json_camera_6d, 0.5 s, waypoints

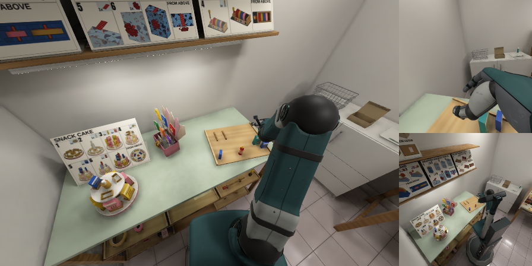R 367 -71 859, -27 -13 95, 92 -34 21, 25, tips 15 19 124, 15 75 126, 6 43 74. Base. Head -3 46. Camera 784, 0 -69 -72
{"arm": {"position": [0.367, -0.071, 0.859], "rotation": [-0.293, -0.933, -0.208, 0.917, -0.336, 0.215], "gripper": 0.025, "thumb": [0.015, 0.019, 0.124], "index": [0.015, 0.075, 0.126], "middle": [0.006, 0.043, 0.074]}, "base": [0.000, 0.000, 0.000], "head": [-0.051, 0.809]}

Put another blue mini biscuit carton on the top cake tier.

{"arm": {"position": [0.479, 0.023, 0.884], "rotation": [-0.063, -0.951, -0.303, 0.991, -0.097, 0.097], "gripper": 0.025, "thumb": [0.016, 0.019, 0.124], "index": [0.015, 0.075, 0.125], "middle": [0.006, 0.043, 0.073]}, "base": [0.000, 0.000, 0.000], "head": [-0.049, 0.809]}
